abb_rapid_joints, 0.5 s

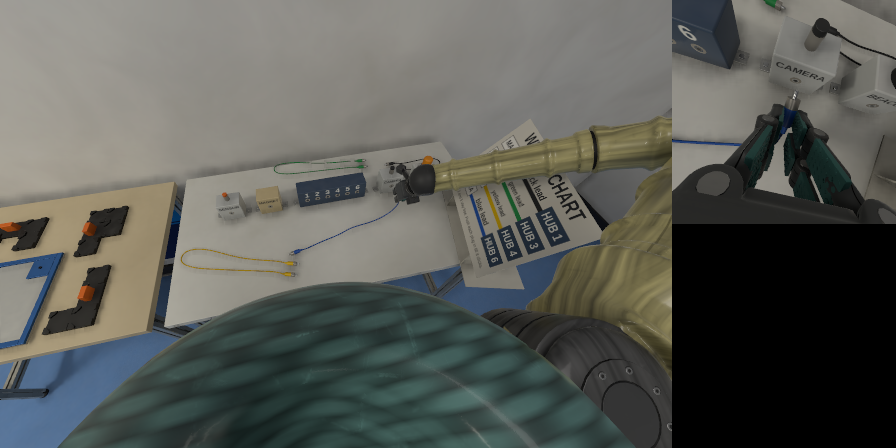R joints 109 68 37 125 -142 -51 -98, 637 -389 89, 49 -7 -87, -4 -100 6, 12. Torso joints 822. Base. Head -14 57. Camera 119 -18 797, 53 -13 -84, -24 -97 0
MoveAbsJ [109.5,67.8,37.0,125.4,-141.7,-51.1,-98.3], vmax, fine, tool0;
g_MoveTo 12.4;
Set_torso [822.3];
Set_base [0.0,0.0,0.0];
Set_head [-13.7,56.9];

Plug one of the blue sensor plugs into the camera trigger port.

MoveAbsJ [106.0,67.0,36.8,123.4,-145.6,-48.9,-95.6], vmax, fine, tool0;
g_MoveTo 0.0;
Set_torso [823.1];
Set_base [0.1,0.0,0.0];
